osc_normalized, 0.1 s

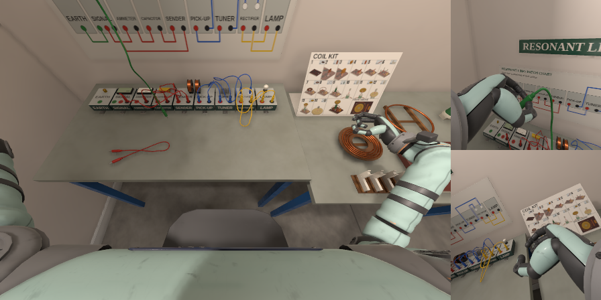R 429 -410 196, 40 85 -34, 91 -42 0, 11, tips 15 23 91, 14 56 91, 5 36 62. L 505 308 504, 65 -49 -59, -72 -65 -25, 0, tips 16 -30 90, 16 -47 90, 6 -38 52. Base. Head 0 55. Camera 105 0 577, 50 0 -87, 0 -100 0

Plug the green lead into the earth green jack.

[0.000, 0.000, 0.000, 0.000, 0.000, 0.000, 0.73, 0.000, 0.000, 0.000, 0.000, 0.000, 0.000, 0.000, 0.000, 0.000, 0.000, 0.000, 0.000, 0.000, 0.000, 0.000, 1.00, 0.000, 0.000, 0.000, 0.000, 0.000, 0.000, 0.000, 0.000, 0.000, 0.000, 0.000, 0.000, 0.000, 0.000]
